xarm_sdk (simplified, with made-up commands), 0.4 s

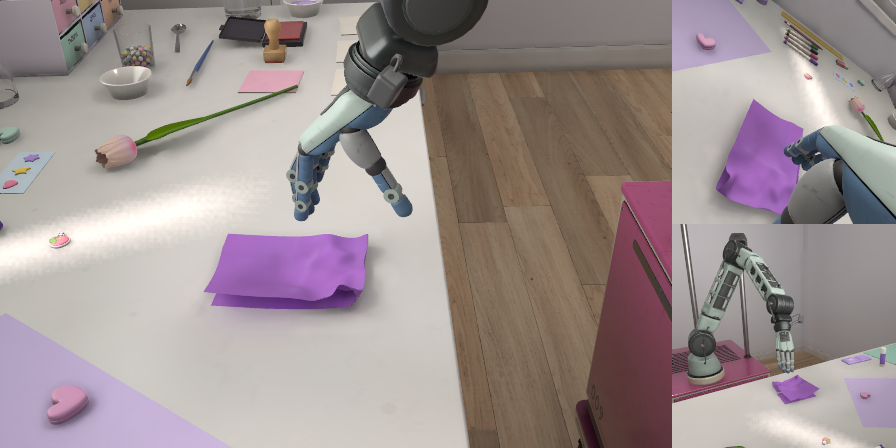R 756 150 828, -20 9 -98, 91 -35 -22, 81, tips 13 -11 103, 17 89 104, 3 90 105, -10 90 102, -24 88 86. Camera 732 734 1182, 6 -84 -54, -100 -4 -4
arm.set_servo_cartesian([756.2, 149.8, 827.9, -167.4, -0.9, 68.6])
arm.set_gripper_position(850)
arm.move_thumb(12.5, -10.8, 103.1)
arm.move_index(17.5, 89.3, 104.2)
arm.move_middle(3.0, 90.1, 105.4)
arm.move_ring(-10.3, 89.9, 102.5)
arm.move_little(-23.8, 88.1, 85.6)

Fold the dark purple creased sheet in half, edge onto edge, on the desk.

arm.set_servo_cartesian([809.2, 160.3, 807.5, -164.7, -0.8, 67.5])
arm.move_thumb(12.5, -10.5, 103.3)
arm.move_index(17.5, 89.4, 103.7)
arm.move_ring(-10.8, 89.4, 101.7)
arm.move_little(-23.1, 87.5, 85.9)
